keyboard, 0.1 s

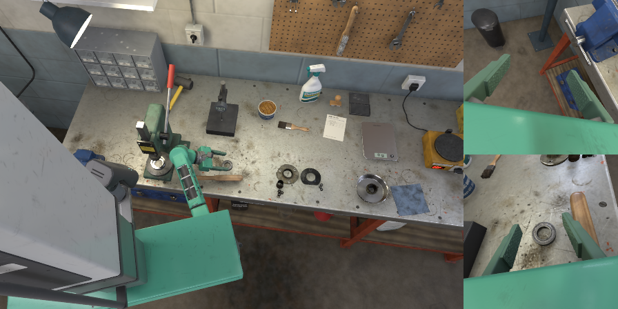R -54 1492 703, 84 53 11, 12 0 -99, 72. L -748 1438 410, -55 67 50, 67 0 74, 104. Base. Camera 1553, -1 90 45, 100 2 0

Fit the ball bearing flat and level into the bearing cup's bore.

R> d2 f7 w1
